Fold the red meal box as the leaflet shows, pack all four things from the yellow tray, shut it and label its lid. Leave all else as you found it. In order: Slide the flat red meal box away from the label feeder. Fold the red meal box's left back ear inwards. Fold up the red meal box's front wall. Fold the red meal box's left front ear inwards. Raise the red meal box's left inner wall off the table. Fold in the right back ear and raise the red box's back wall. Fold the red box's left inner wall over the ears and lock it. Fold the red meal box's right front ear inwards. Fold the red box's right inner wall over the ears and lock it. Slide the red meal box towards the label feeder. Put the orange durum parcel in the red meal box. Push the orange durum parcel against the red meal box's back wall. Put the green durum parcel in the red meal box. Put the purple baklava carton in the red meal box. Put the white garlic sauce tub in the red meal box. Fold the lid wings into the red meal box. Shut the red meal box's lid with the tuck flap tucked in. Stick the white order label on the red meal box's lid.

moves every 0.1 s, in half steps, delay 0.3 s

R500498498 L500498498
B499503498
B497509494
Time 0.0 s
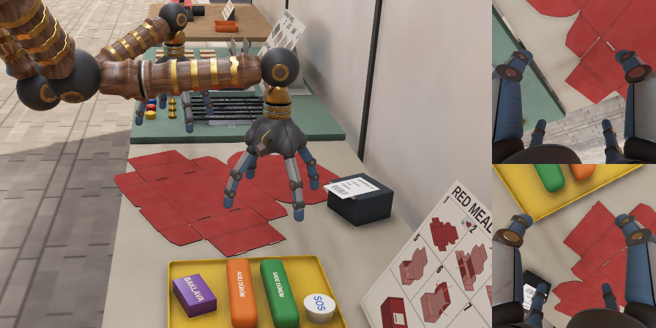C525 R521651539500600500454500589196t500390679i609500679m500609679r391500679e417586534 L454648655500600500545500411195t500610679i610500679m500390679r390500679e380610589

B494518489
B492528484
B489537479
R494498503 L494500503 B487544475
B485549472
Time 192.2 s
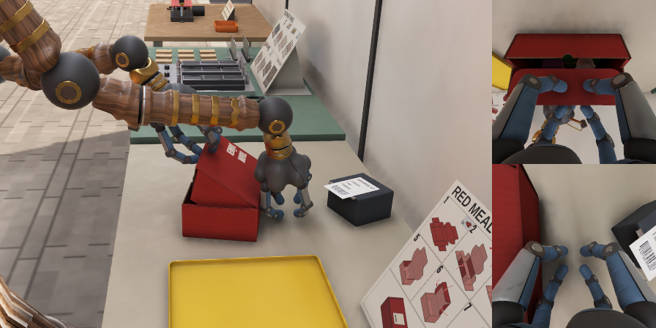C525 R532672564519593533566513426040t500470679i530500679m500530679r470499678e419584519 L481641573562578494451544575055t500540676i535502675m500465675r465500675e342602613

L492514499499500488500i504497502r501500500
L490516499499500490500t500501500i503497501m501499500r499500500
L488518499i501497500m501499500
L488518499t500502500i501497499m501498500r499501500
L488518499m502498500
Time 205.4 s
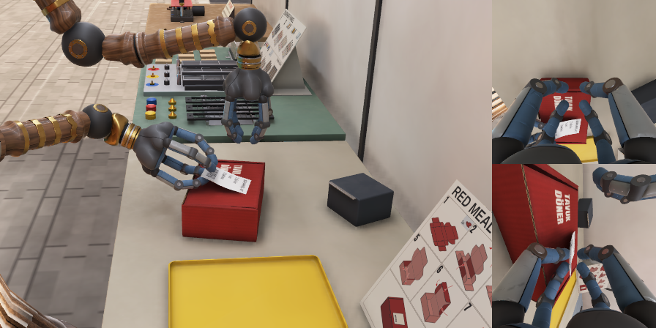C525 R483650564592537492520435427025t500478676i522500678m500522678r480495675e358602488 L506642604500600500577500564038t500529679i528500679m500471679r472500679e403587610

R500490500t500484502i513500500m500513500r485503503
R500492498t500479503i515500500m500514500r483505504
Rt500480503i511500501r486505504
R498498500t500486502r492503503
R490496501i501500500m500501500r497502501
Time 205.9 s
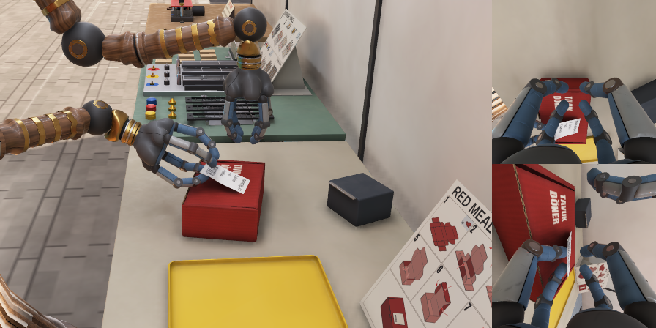C525 R483647564592537492520435427046t500467676i532500678m500533678r471495675e357602487 L506642604500600500577500564038t500529679i528500679m500471679r472500679e403587610

R480496502t500506499i494500498m500494498r504501498
R470494503t500513497i489500496m500489496r511501496
R462492503t500515496i486500495m500485495r514500495 L498498498
R446490503 L496498482
R434484498t500504499i495500499m500495499r505500499 L494500460
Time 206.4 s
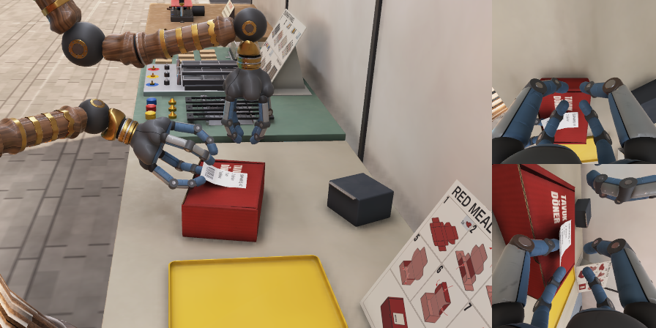C525 R480647565592537492520435427064t500454678i537500678m500537677r463500677e357602487 L506642604500600500577500564038t500529679i528500679m500471679r472500679e403587610

R437478468499500510500t500500502i501500502m500502502r499500502e472492454 L488500431
R444474435500502522500t500498502i504500503m500505503r496500503 L483500405
R450470414502502526500t500498502i504500503m500505503r495500503 L484502391
R453470406503500528500i503500502 L484502391
R457472407503500528500i503500502 L484502395
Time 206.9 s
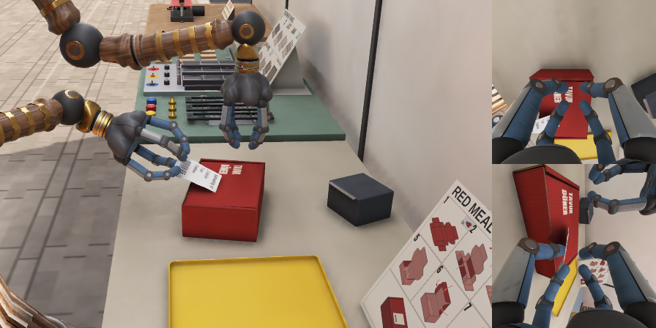C525 R465643561590543492524436427042t500465677i527500675m500527675r474500675e351601479 L505643593500600500577500564038t500529679i528500679m500471679r472500679e402588607

R461474421502502524500i502500501m500502501r498500501 L483504401
R476484452501502514500t500499501e479484470 L488514433
Ri502500500m500502501 L493524472
R500500500r499500501 L498518496
L498506502
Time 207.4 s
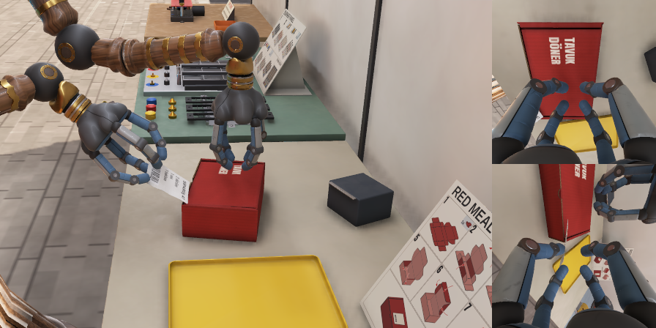C525 R453636538577563494538446425048t500463678i531500678m500531677r469500678e335594461 L501644564500600501577499564038t500529679i528500679m500471679r472500679e402587598

R498498502
Rr499500500
hold
hold
Rm500501501 L498498502
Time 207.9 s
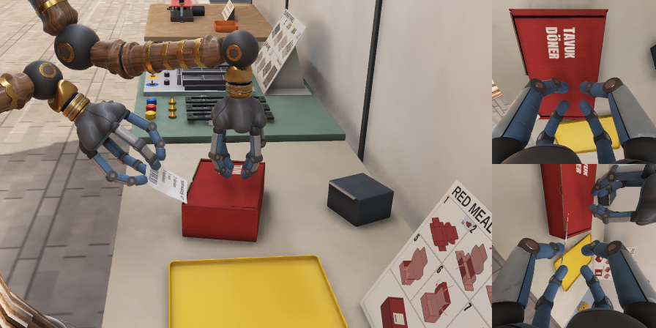C525 R453636537577564493539446425051t500462679i533500678m500532678r468500679e335593460 L501647563500600500577500564038t500529679i528500679m500471679r472500679e402586597

L498498504
hold
hold
hold
R505494506493504493500 L504494524
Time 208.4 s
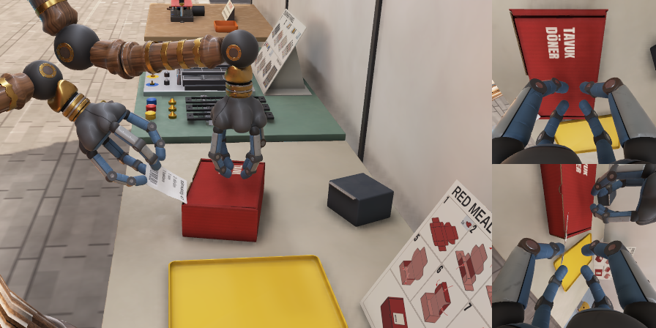C525 R453636537577564493538446425052t500462679i533500678m500533679r467500679e335593460 L501647563500600500577500564038t500529679i528500679m500471679r472500679e402586597

R511490509487508485500 L511490549
R513488513482512484500 L513488559
R513488515482512482500i505500501m500505500r495500500 L513488559
R513486513484510481500t500497500i508500501m500508500r492500500 L513486557
R513488511484510481500t500496500m500507500 L513488551
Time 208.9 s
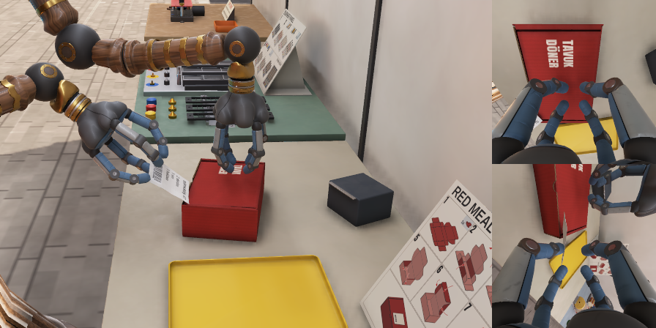C525 R455635538580558486532439428052t500462679i533500678m500533679r467500679e337595462 L502646569500600500577500564038t500529679i528500679m500471679r472500679e403586599

R513488511484510481500 L509492535
R513488511486510483500t500498500 L504494518
R509492507491508489500 L499496508
R502496504495504494500 L498498502
hold
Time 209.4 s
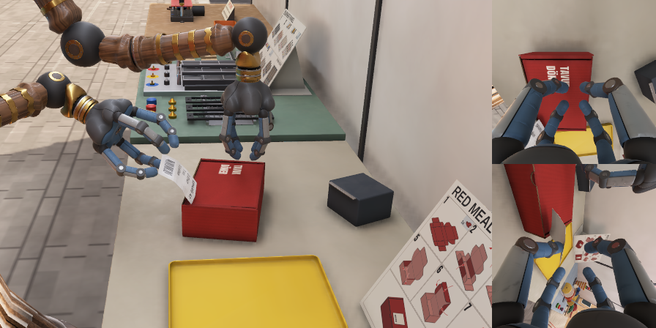C525 R459631540587540470513424436063t500458679i540500679m500541679r460500679e344599472 L506644582500600500577500564038t500529679i528500679m500471679r472500679e404586603

Rt500501500
hold
hold
Rt500501500
hold
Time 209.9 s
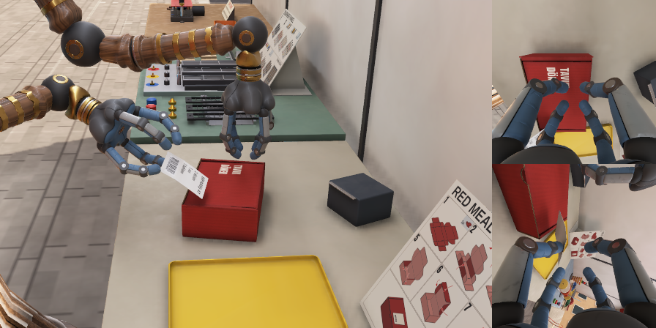C525 R460630541587535466508422438063t500458679i541500679m500541679r459500679e346600475 L506643583500600500577500564038t500529679i528500679m500471679r472500679e404586604

hold
hold
hold
R500498502 L500498500
R515494513494498501500 L512500499e513492491
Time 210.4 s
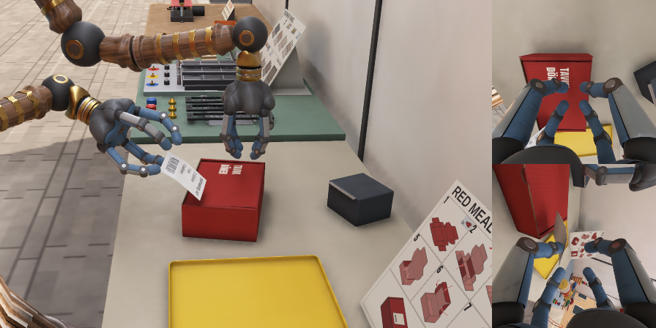C525 R460630541587535467508422438062t500459679i541500679m500541679r459500679e346600475 L506644583500600500577500564038t500529679i528500679m500471679r472500679e404586604

R530492525486496501500 L524500498500502498500
R537490531484496501500 L528500497500504498500
R537492531484496501500 L528502499
R537492529486494501500 L530500499500502498500
R537494529488494501500 L528500497500502498500
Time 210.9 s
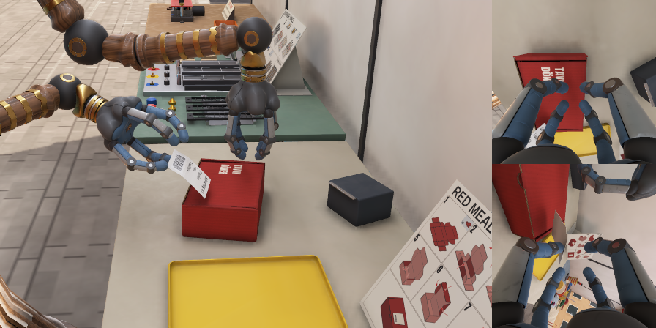C525 R465629544588534466509418444062t500459679i541500679m500541679r459500679e349601478 L510644582501600500578499563038t500529679i528500679m500471679r472500679e407585602

R535496529 L522498498500502498500
R537500529 L516498499500502498500
R539502529 L508498499
R537502529
R535504529
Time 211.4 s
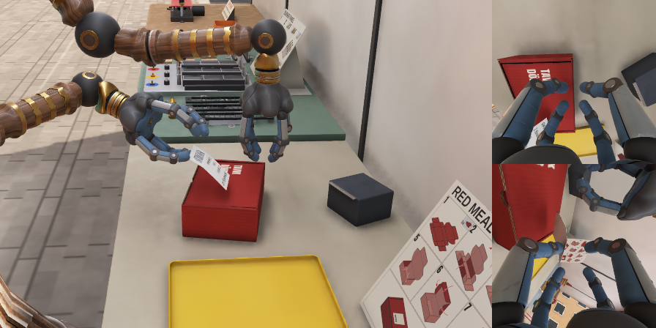C525 R476628553589531465512413453062t500459679i541500679m500541679r459500679e357602488 L518644581501600500579499561038t500529679i528500679m500471679r472500679e414580602

R535504527
R524508520
R513516511
R505520506
R498522500t500500501
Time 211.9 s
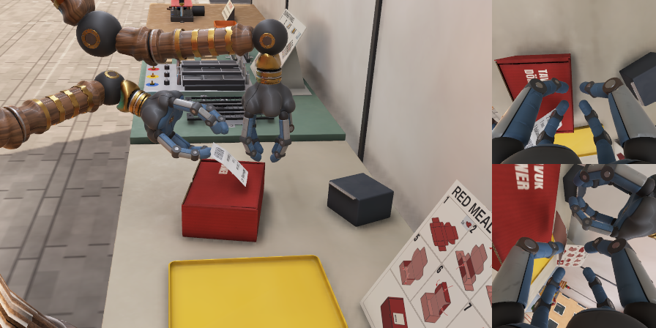C525 R487629560589531465512413453062t500459679i541500679m500541679r459500679e365603498 L518644581502600500579499561038t500529679i528500679m500471679r472500679e415579602

R490522501 L495498494
R486522501 L493500485
R484520501 L487504467
R484522499t500500499 L484508451
R484522499 L483510443
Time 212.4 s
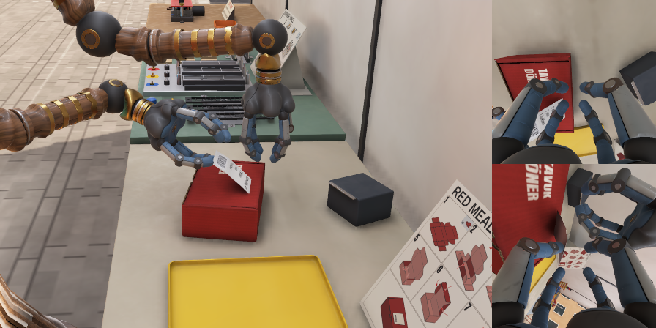C525 R487636562589531466512413452062t500459680i541500679m500541679r459500679e367602500 L518645581502600500579499561038t500529679i528500679m500471679r472500679e414579602

R486520499 L481508446
R488518501 L479508450
R492512501 L478510456
R496504500 L475514470
L474516484
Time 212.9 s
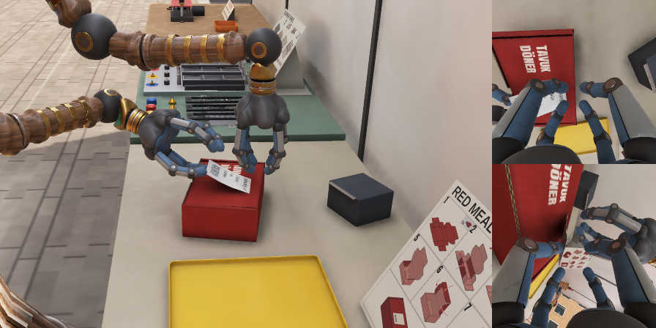C525 R483642562589531466512413452062t500459679i541500679m500541679r459500679e366603499 L514647567502600500579498561038t500529679i528500679m500471679r472500679e413580597

L481512494
L490504497
R498500500 L496498498
hold
hold
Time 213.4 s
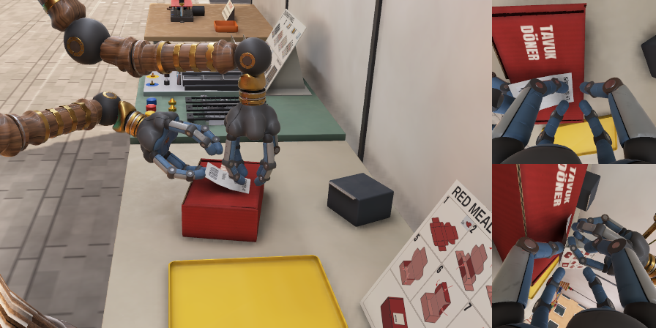C525 R483643562589531466512413452062t500459679i541500679m500541679r459500679e366603499 L509651561502600500579499561038t500529679i528500679m500471679r472500679e409582595

hold
L494510505
L493520507
L494522505
L496516502
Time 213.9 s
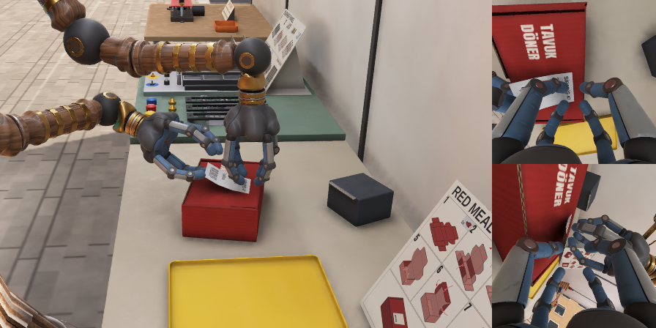C525 R483643562589531466512413452062t500459679i541500679m500541679r459500679e366603499 L509651561502600500579499561038t500529679i528500679m500471679r472500679e408582595

R498498500 L496510500
hold
R492498501
R486498501
R480496504
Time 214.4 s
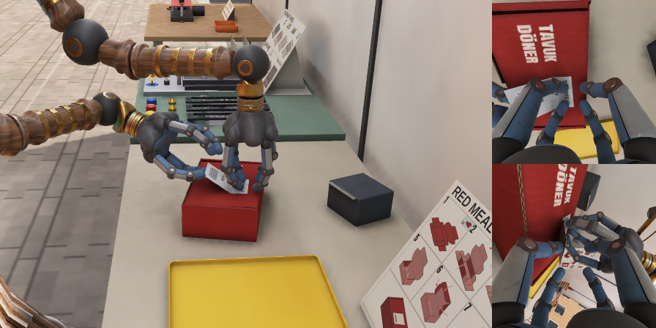C525 R483643562589531466512413452063t500459679i541500679m500541679r459500679e366602499 L508655562502600500579498561038t500529679i528500679m500471678r472500679e408583596

R476494504
R476494504t500504499 Li501500501
R478496502 Lm499500501
R484496501t500503499 Li502501501
R492498501t500502499 Lm500499502
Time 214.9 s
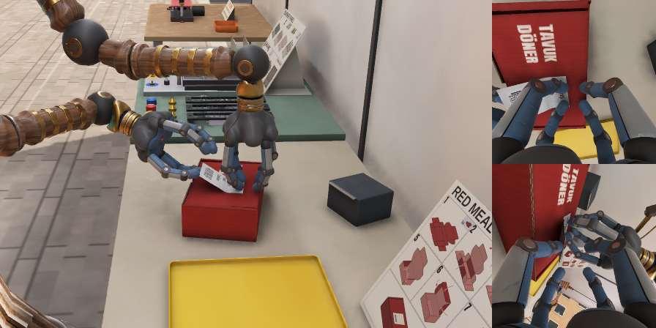C525 R479643562589531466512413452064t500457679i541500679m500541679r459500679e365603498 L508655562502600500579498561037t500529679i528500678m500472678r472500679e408583596

Lm500499501
hold
hold
L500488500m500498500
Rt500499501 L500474500i501500500
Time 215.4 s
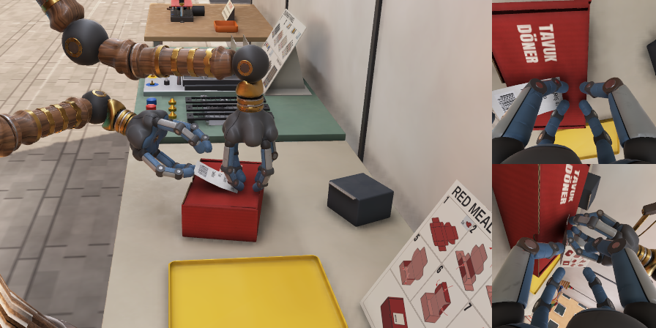C525 R476642562589531466512413452061t500461678i541500679m500541679r459500679e364603497 L508655562502600500579498561037t500529679i529500679m500472679r472500679e408583596

R510498497 L502474500499500492500
R522500496 L500484500499500484500i499500500
R528500495t500499500 L496492500499500486500m500501500
R526500498 L498496500499500490500
R516500499 L498504500499500494500
L494512503
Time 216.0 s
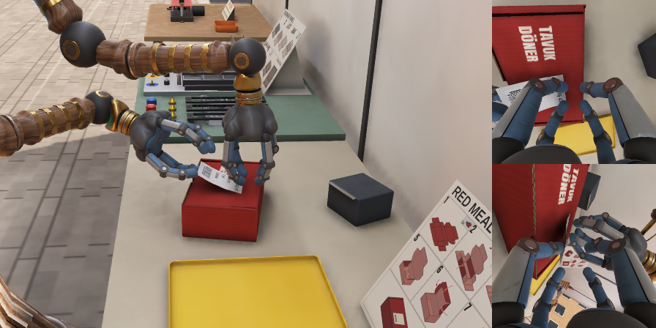C525 R479643562589531466512413452062t500460679i541500679m500541679r459500679e365603498 L509651562508600499579494561039t500529679i529500679m500471679r472500679e405585597

L492518503
L494520501
L496516500
Rt500497500i503500500m500503500r497500500 L496512500
Rt500496499i504500500m500504500r496500500 Li501499500m501499500
